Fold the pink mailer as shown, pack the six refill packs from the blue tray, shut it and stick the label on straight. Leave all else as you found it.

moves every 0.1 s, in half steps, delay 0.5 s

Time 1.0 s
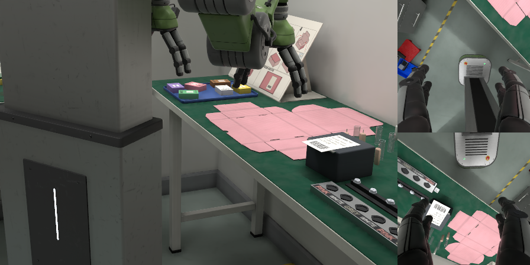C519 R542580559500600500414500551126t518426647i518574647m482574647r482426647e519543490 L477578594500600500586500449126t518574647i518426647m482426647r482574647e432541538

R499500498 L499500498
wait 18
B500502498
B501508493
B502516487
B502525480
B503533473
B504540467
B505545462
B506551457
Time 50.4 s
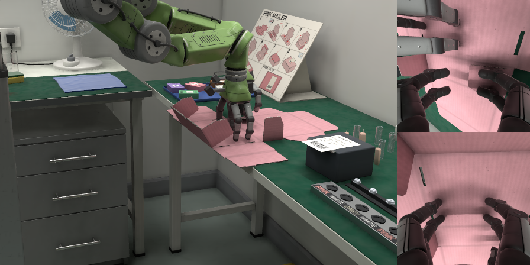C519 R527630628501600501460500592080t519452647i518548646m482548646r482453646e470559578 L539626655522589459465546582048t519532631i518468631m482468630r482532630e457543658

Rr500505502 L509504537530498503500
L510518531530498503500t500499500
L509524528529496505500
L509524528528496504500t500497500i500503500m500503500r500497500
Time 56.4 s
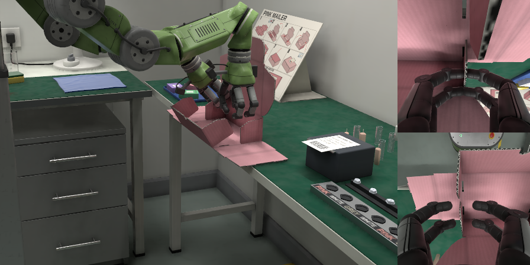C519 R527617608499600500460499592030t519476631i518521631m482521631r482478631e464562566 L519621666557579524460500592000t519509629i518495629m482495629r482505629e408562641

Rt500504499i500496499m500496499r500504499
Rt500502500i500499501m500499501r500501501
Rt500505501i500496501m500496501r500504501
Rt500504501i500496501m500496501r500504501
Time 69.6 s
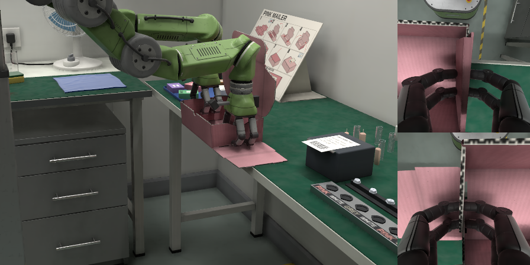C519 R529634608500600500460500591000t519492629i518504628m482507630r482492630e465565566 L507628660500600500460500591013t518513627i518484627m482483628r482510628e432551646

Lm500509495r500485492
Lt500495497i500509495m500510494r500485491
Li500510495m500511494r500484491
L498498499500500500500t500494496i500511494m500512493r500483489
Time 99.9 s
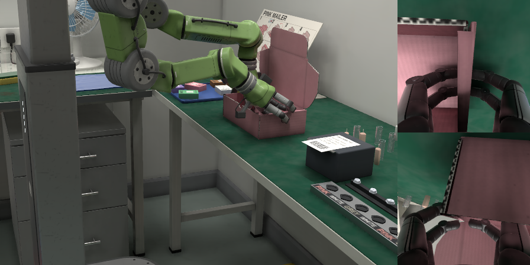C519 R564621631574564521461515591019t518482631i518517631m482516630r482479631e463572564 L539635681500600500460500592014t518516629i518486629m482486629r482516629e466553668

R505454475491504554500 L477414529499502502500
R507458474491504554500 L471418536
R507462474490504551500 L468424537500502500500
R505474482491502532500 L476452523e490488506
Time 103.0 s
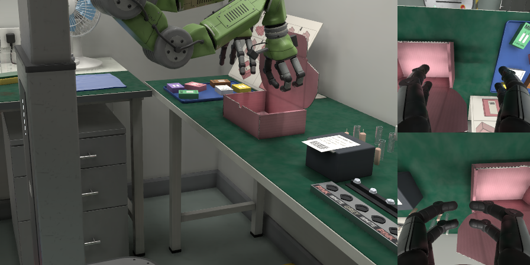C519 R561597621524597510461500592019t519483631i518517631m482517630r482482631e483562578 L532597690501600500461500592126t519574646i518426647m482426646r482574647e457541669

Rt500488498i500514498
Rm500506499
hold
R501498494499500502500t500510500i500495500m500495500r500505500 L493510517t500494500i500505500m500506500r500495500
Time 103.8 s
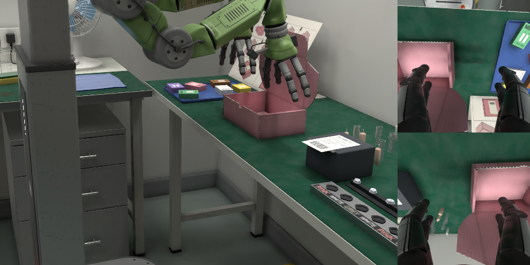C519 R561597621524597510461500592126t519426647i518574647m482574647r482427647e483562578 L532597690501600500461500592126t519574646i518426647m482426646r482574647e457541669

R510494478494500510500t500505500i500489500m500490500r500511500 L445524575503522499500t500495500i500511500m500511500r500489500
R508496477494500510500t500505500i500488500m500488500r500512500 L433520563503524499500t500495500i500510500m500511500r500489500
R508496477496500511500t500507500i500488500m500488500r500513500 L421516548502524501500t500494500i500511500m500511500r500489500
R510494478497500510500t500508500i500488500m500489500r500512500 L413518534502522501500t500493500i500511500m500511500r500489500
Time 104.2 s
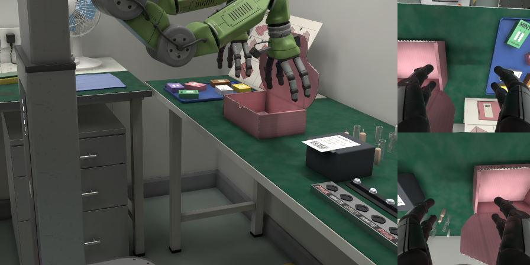C519 R562597618519598508461500592108t519439647i518563647m482563647r482438647e486560579 L528603701500600499463501593108t519562647i518437647m482438647r482562647e456545673

R510494478495500509500t500508500i500488500m500488500r500512500 L412518531502518501500t500492500i500510500m500505500r500496500
R510494478494500510500t500508500i500488500m500488500r500512500 L416528531502514501500t500491500i500504500m500505500r500496500
R509496480496500511500t500508500i500488500m500488500r500512500 L426542534502510501500t500491500i500503500r500497500
R507498483496498507500t500509500i500488500m500488500r500512500 L445540529t500501500i500505499m500506499r500495499
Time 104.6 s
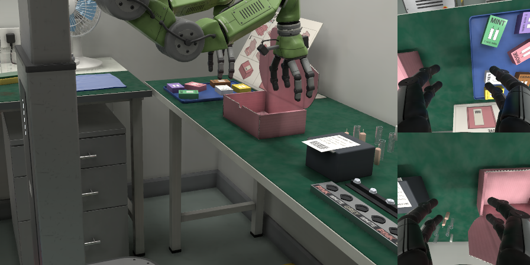C519 R564596613511599504461500592088t519446647i518549647m482550647r482452647e491557580 L516608716500600499479501598089t519555647i518450647m482451647r482549647e450548674

R503498490498500503500t500511500i500488500m500488500r500512500 L473520515t500491499i500520497m500519497r500480497
Rt500512500i500489500m500488500r500507500 Lt500497500i500500499m500499500r500499500
R498498499500500500500t500512500i500495500m500495500r500505500 Lt500489499i500508499m500508499r500490499
Rt500512500i500495500m500495500r500504500 L499498497500500500500t500501500i500490501m500490501r500509501
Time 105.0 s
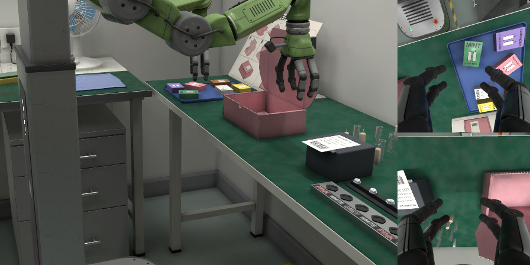C519 R566595608503600501461500592064t519456647i518535647m482536647r482466647e496553581 L498614723500600500492500600069t519545647i518459647m482459647r482542647e441553671

Rt500503500r500502500
Rt500506498i500487496m500486496r500513496
Rt500503500i500499500m500499500r500501500 Lm500497500
Rt500504499i500495498m500495498r500505498 L499510497
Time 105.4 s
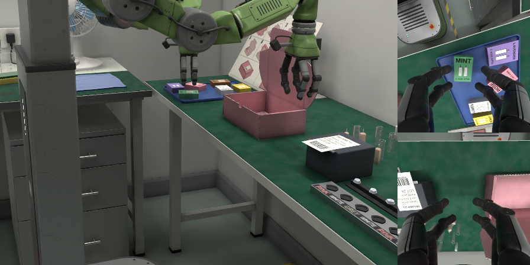C519 R567595607500600500461500592037t519469647i518522647m482522647r482478647e497553581 L493618727500600500493500600053t519538647i518469646m482468646r482532646e440554670

Rt500511497i500487495m500487495r500513495 L502532497500502500500
Rt500502501i500504501m500504501r500496501 L504548497500504500500
L504552497
L502540497
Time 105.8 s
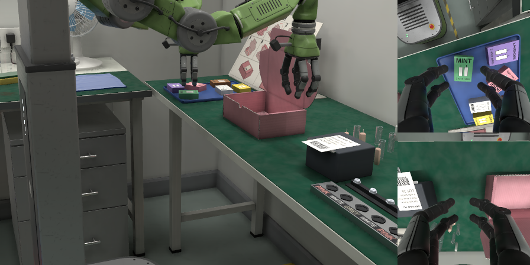C519 R567595607500600500461500592020t519478646i518514645m482514645r482486645e497553581 L493618727500600500493500600061t519539646i518462646m482461646r482538647e440554670

L499518497501502498500
Rt500499500
hold
Lt500494500i500506500m500506500r500494500
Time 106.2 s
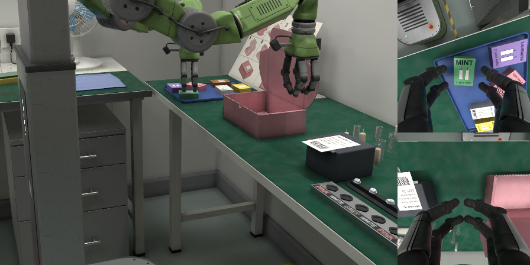C519 R567595607500600500461500592010t519484645i518511644m482511644r482489644e497553581 L494625726500600499495500600062t519539646i518461646m482461646r482539647e441556671

Lt500489500i500511500m500511500r500489500
Lt500488500i500512500m500512500r500488500
Lt500499500i500502500m500502500r500498500
Lt500495498i500508498m500508498r500492498
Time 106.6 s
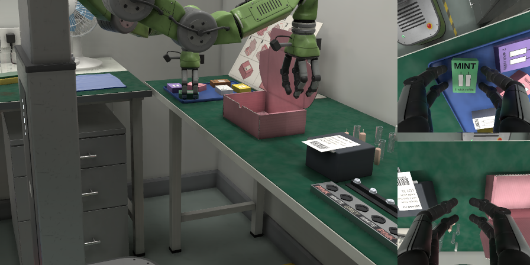C519 R567595607500600500461500592021t519482647i518518646m482518647r482482646e497553581 L494629726500600500495500600062t519539646i518461646m482461646r482539647e441557671

Lt500489496i500517495m500516495r500483495
Lt500483495i500524492m500524492r500476492
Li500522493m500522493r500477493
L500476500
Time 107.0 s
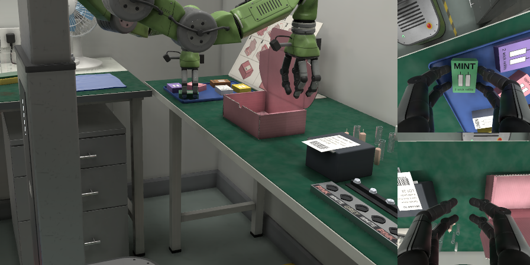C519 R567595607500600500461500592021t519481647i518518646m482518647r482482646e497553581 L494629726500600500495500600045t519530647i518469647m482470647r482530647e441557671

L500434500m500521494
L498426499t500486496
L498458499
hold
hold
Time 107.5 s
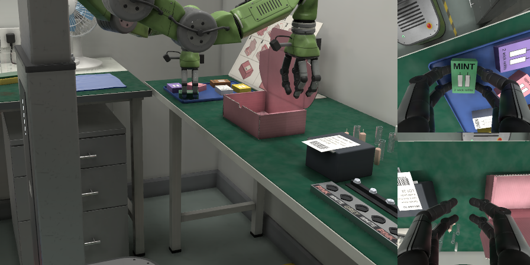C519 R567595607500600500461500592021t519481647i518518646m482518647r482482646e497553581 L494629726500600500496500600040t519528646i518472646m482472645r482528646e441557671

hold
L498498499
hold
L497496496
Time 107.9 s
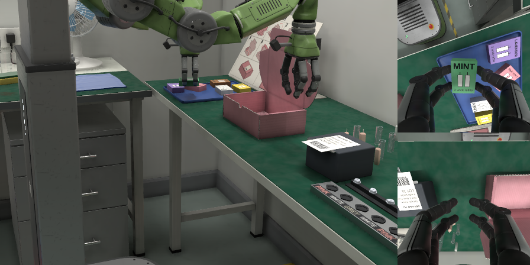C519 R567595607500600500461500592021t519481647i518518646m482518647r482482646e497553581 L494618726501600500496500600040t519528646i518472646m482472645r482528646e440554670

hold
hold
hold
L523472476498494508500
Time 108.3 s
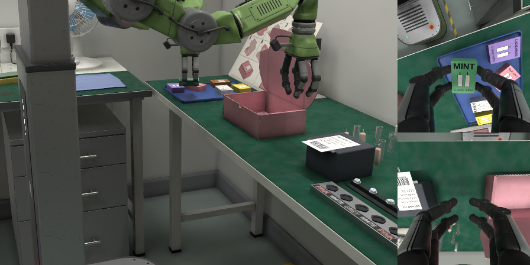C519 R567595607500600500461500592021t519481647i518518646m482518647r482482646e497553581 L494618726500600500496500600040t519528646i518472646m482472645r482528646e440554670

L547446453495488513500
L571454439493482517500
L585478433494478515500
L592490432499476506500
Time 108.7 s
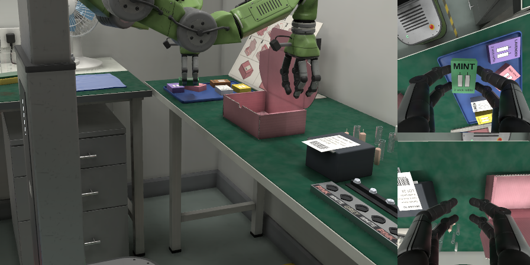C519 R567595607500600500461500592021t519481647i518518646m482518647r482482646e497553581 L494618726500600500496500600040t519528646i518472646m482472645r482528646e440554670

L592490432504474493500
L590490429507474488500
L585490426506476485500
R497498498 L577492419505482487500
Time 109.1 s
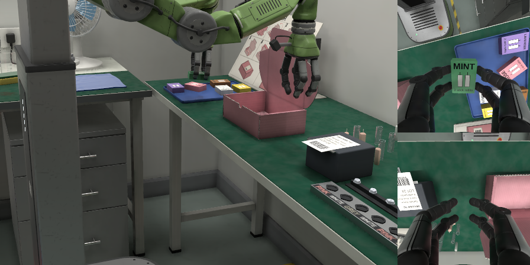C519 R567595607500600500461500592021t519481647i518518646m482518647r482482646e497553581 L507610714490599496483502599040t519528646i518472646m482472645r482528646e450547674

L568496410503488490500
L559498402
L552498398499498497500e534498476
L548498396e537496475
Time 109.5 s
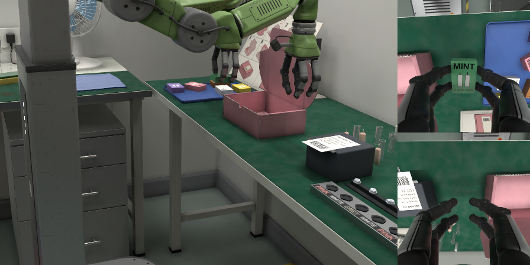C519 R567595607500600500461500592021t519481647i518518646m482518647r482482646e497553581 L527608699496600499466500594040t519528646i518472646m482472645r482528646e457545672

Re502498501 L547498395e541494472
L548496396
L546502400
L541524410
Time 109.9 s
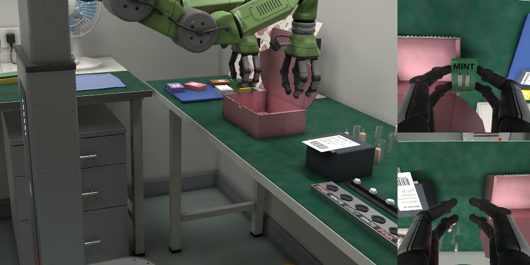C519 R567595607500600500461500592021t519481647i518518646m482518647r482482646e497553581 L540608679499600501460499592040t519528646i518472646m482472645r482528646e464544667

L532552426
L519582458
L505596487
L496574503
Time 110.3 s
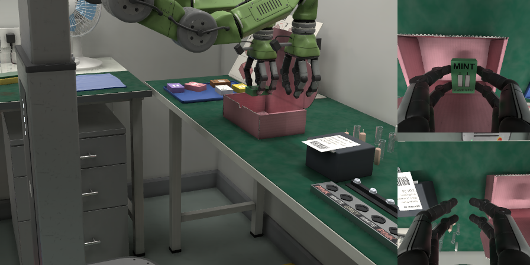C519 R567595607500600500461500592021t519481647i518518646m482518647r482482646e497553581 L550608657499600501460499592040t519528646i518472646m482472645r482528646e473542660

L495538504t500489498i500516496m500516496r500483496
L496514503t500496499i500506499m500506499r500494499
Lt500501500i500499500m500499500r500501500
L499500502t500501500i500499500m500499500r500501500
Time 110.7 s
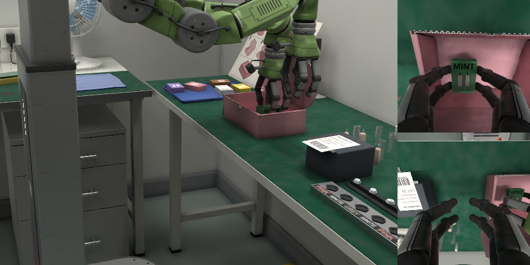C519 R567595607500600500461500592021t519481647i518518646m482518647r482482646e497553581 L555624646499600501460499592040t519528646i518472646m482472645r482528646e481545655

Lt500501500i500499500m500499500r500501500
Lt500502500i500498500m500498500r500502500
Lt500503500i500497500m500497500r500503500
hold
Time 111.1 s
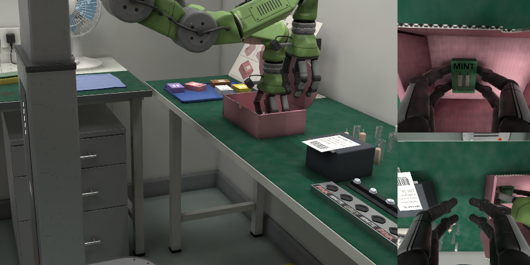C519 R567595607500600500461500592021t519481647i518518646m482518647r482482646e497553581 L555629646500600500460500592042t519529646i518471646m482471646r482529646e481547656

Lt500502500i500498500m500498500r500503500
Lt500502500i500498500m500498500
hold
Lm500498501
Li500499501
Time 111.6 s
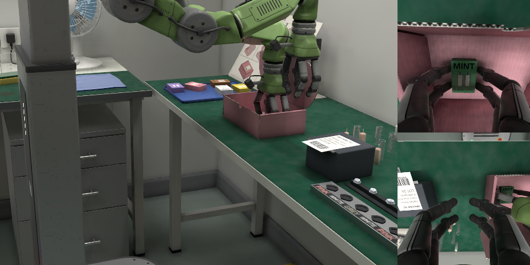C519 R567595607500600500461500592021t519481647i518518646m482518647r482482646e497553581 L555629647500600500460500592048t519532646i518468646m482468646r482532646e481547656

hold
Lr500501500
hold
Lt500501501
hold
L496500503
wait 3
L498452499
L496408503
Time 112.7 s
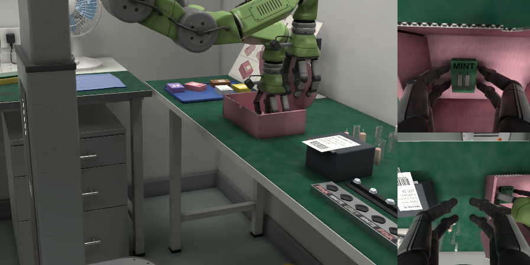C519 R567595607500600500461500592021t519481647i518518646m482518647r482482646e497553581 L555629647500600500460500592054t519535647i518465647m482465647r482535646e481547656

L488398521
L476418544t500502500i500497500m500498500r500503501
L466450570t500504500i500496500m500496500r500504501
L456480592r500504500
L450498603
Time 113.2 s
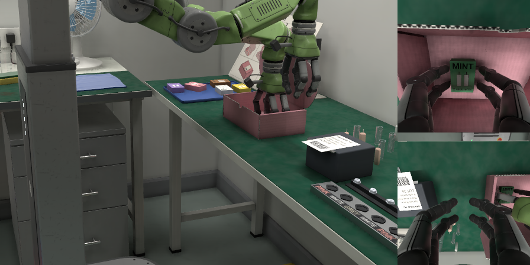C519 R567595607500600500461500592021t519481647i518518646m482518647r482482646e497553581 L555623647500600500460500592054t519535647i518465647m482465647r482535646e479544656

L450500603
L449498600
L449496600
L449498600502502501500
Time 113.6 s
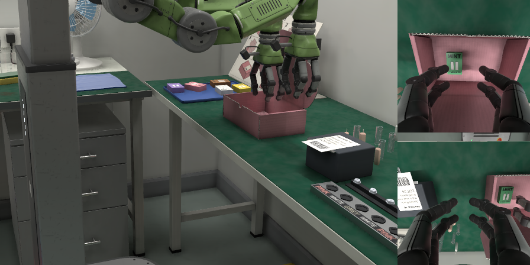C519 R567595607500600500461500592021t519481647i518518646m482518647r482482646e497553581 L550609658501600500460500592059t519538647i518463647m482463647r482537647e471542661

L449500600502508501500t500497500i500503500m500503500r500497500
L448502597502524501500
L448502594502540501500t500492498i500512498m500512498r500489498
L447504592502548501500t500499500i500501500m500501500r500499500
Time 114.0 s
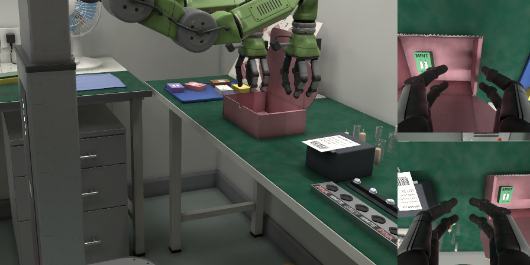C519 R567595607500600500461500592021t519481647i518518646m482518647r482482646e497553581 L540609680500600500460501592061t519539647i518462647m482461647r482539647e462544668

L446504589502552501500t500499500i500499500m500499500r500500501
L447504587502554501500t500502501m500496501r500503501
L449502588503554499500m500499500
L449504588503554499500
